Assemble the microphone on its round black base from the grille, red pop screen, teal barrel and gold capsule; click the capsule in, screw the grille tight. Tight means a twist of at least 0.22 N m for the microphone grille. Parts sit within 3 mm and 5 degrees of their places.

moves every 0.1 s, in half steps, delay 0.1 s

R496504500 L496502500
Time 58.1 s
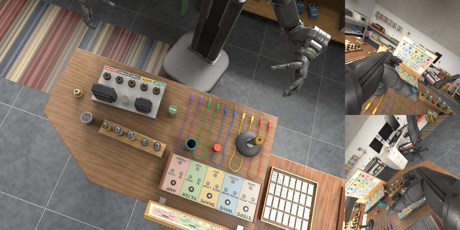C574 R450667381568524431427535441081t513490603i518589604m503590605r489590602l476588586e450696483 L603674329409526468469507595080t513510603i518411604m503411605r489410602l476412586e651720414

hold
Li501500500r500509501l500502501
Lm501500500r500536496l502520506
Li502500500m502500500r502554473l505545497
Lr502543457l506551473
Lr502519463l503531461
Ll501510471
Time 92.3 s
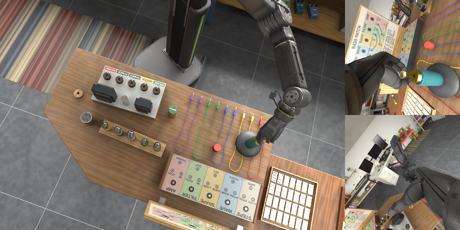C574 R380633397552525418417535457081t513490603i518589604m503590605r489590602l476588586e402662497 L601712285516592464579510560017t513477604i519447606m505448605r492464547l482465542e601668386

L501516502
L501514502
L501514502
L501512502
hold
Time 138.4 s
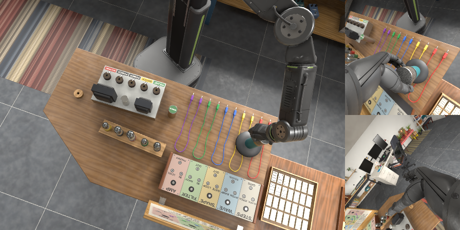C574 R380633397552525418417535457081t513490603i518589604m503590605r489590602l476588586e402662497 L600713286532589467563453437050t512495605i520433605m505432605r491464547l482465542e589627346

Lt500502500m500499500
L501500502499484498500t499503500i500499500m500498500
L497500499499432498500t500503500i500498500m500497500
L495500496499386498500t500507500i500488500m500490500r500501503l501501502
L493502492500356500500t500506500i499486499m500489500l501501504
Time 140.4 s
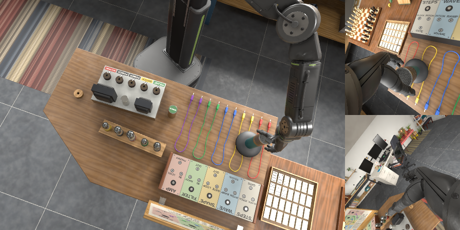C574 R380633396552525418417535457081t513490603i518589604m503590605r489590602l476588586e402662497 L602713285461588528429452552066t513501605i520422605m505422605r492466556l482467550e590622348

L504500516499340498500t500496500i500506500m500505500
L500500516499340498500t500496500i500506500m500505500
L498500517500340500500t500496500i500505500m500505500
L497500515502364499500t500502500i500505500m500505500
L499502510502410499500i500505500m500505500
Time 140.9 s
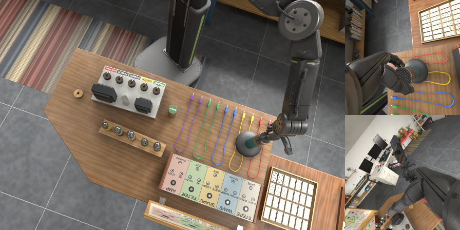C574 R380633397552525418417535457081t513490603i518589604m503590605r489590602l476588586e402662497 L602713286456588482418453467054t512496605i520430605m505428605r492466556l482467550e590621348

Li500499500m500505500
Li500498500m500505500
L499500503t501496500i500502500m500501500
Lt501490500i500506499m500503499r500500498l500500498
L499500503500506500500t501486500i499508499m500505498
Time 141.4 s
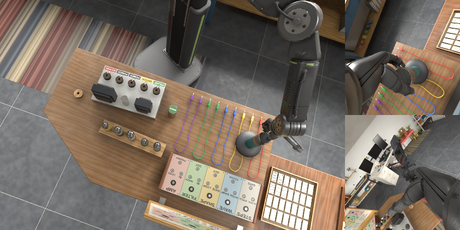C574 R380633397552525418417535457081t513490603i518589604m503590605r489590602l476588586e402662497 L602713286467588468437453438054t512499605i520431605m505433605r492466556l482467550e590621347

L502500499498544501500t501489501r500500497
L503500496498592501500t500488500i499507500m500508499l501500498
L502500492498630501500r500500498
L503500489498650501500r500500498l500500498
L500500488498656501500r500500498l500500498
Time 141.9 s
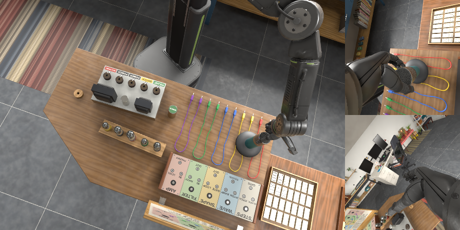C574 R380633397552525418417535457081t513490603i518589604m503590605r489590602l476588586e402662497 L602713286456588483418453467050t513496605i520433605m505432605r492467552l483467547e590621347

L496502489498658501500
L494502489498658501500r500500498l500500498
L491502491498658501500
L489502492500658500500
L486500496500660500500t499488499i500507499r500499498l500499499
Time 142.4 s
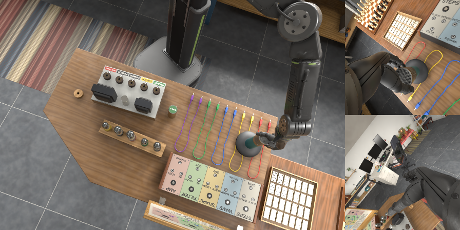C574 R380633397552525418417535457081t513490603i518589604m503590605r489590602l476588586e402662497 L601713284465588531433453558050t513496605i520434605m505433605r492467549l482467545e590623348

L486500499500660500500
L486500503501660502500
L487500505501658502500
L487500509501658502500
L488500511500658500500t499487500r500499499l500499499
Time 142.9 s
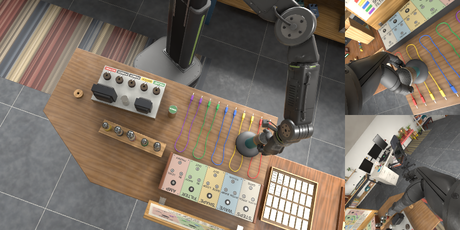C574 R380633396552525418417535457081t513490603i518589604m503590605r489590602l476588586e402662497 L600713284512588545523453585050t512497604i520435605m505433605r492466548l482466544e590626347

L492500514500660500500
L494500515502660499500
L497500515502660499500
L500500516502658499500r499499500
L502500517502658499500
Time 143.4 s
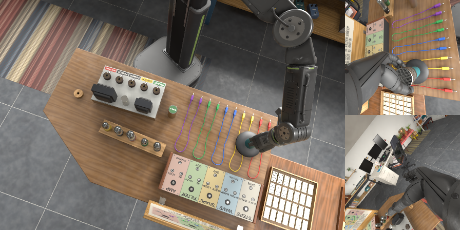C574 R380633397552525418417535457081t513490603i518589604m503590605r489590602l476588586e402662497 L599713285546589508587454517050t512497604i520435605m506433605r492465547l482465543e589628346

L506500515501658497500
L508500514499654498500t499490500i499505499m500506498
L508500510499618498500t500496500i500502500m500502500
L506500506501574497500t500501500i500500501m500499500
L502500504501534497500t499501500i500499500
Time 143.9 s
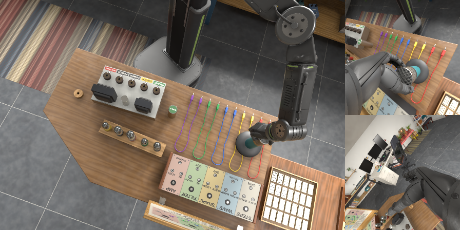C574 R380633397552525418417535457081t513490603i518589604m503590605r489590602l476588586e402662497 L600713286529588464557453433050t513497604i520434605m506433605r491464547l481465543e590626347

L501500502501508497500t499502500i500499500m500498500
L498502501500458500500t499502500i500498500m500497500
L495502496500406500500t499505500i500494500m500494500r500501501l500500501
L493502492500366500500t500508500i500485499m500488500r501502503l500501503
L494500489500348500500t500505500i499488500r500501505
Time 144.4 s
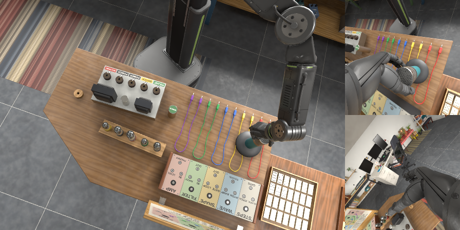C574 R380633397552525418417535457081t513490603i518589604m503590605r489590602l476588586e402662497 L600713286532588466560453436058t513501604i521430606m506429606r491465547l481465543e590626347

L496500489500344500500t501500500i499494500l501502504
L499500489498342501500t500497500r500500502l500501502
L503500489498342501500r500500502
L504500491498340501500l500500501
L509500491500340500500r500500502
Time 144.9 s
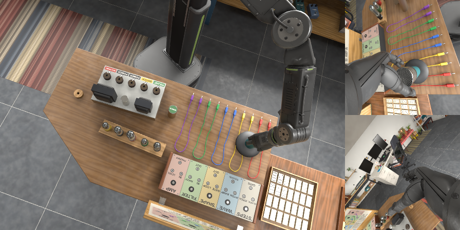C574 R380633396552525418417535457081t513490603i518589604m503590605r489590602l476588586e402662497 L600713285545588512585453524071t513503604i520419606m506419605r492466552l481467547e588628345

L510500492500340500500r500500502l501500501
L513500495498340501500l501500501
L515500499497342499500l500500501
L514500501497342499500r500500501l500500501
L514500504498342501500l500500501
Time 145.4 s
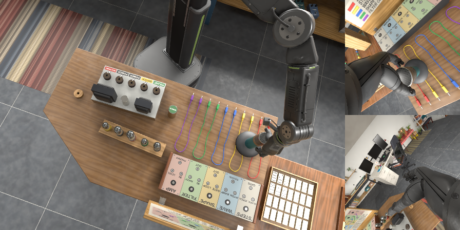C574 R380633396552525418417535457081t513490603i518589604m503590605r489590602l476588586e402662497 L601713284508588546515453587071t513503604i520419606m506419605r492466555l482467549e589626346

L513500507498340501500e511484508
L512500509500340500500t500497500i500501500m500502500e507484508
L509500513500340500500t500494500i500504500m500505500
L509500516500340500500
L505500518499340498500t500495500i500504500m500505500
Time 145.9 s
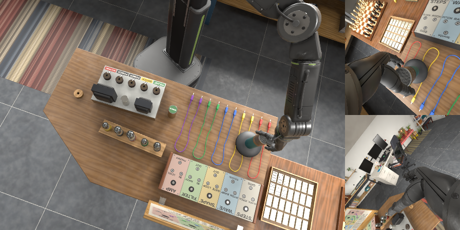C574 R380633397552525418417535457081t513490603i518589604m503590605r489590602l476588586e402662497 L601713285461588528429452552066t513500604i520421606m506421605r492466555l482467550e591623348

L502500517499340498500t500495500i500504500m500505500
L500500516500340500500t500495500i500504500m500505500
L497500515500346500500t500500501i500504500m500505500
L497500511500384500500t500501500i500504500m500505500
Li500504500m500505500
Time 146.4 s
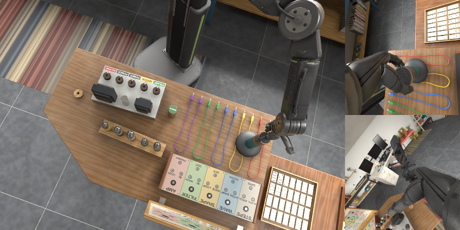C574 R380633397552525418417535457081t513490603i518589604m503590605r489590602l476588586e402662497 L601713286458588477422452459055t512495605i520427606m506429606r492466555l482467550e590620348

L500502504t501502500i500504500m500505500
Lt501501500i500504500m499500500
Li500504500
Li500505500
Lt501495500i500501499m500503499
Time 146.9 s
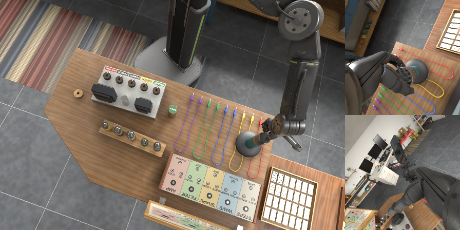C574 R380633397552525418417535457081t513490603i518589604m503590605r489590602l476588586e402662497 L602713286467588467437453438054t512499604i520432606m505431606r492466555l482467550e590621347

Lt501490501i500503500m500506499r500500498l501500499
L498500501t501487500i499505499m500507498l501500498
Li499506500m500507499r500500497
Li499507499l500500498
Lt500489500m500508499r500500498l500500498
Lr500500498
Lr500500498l500499498
hold
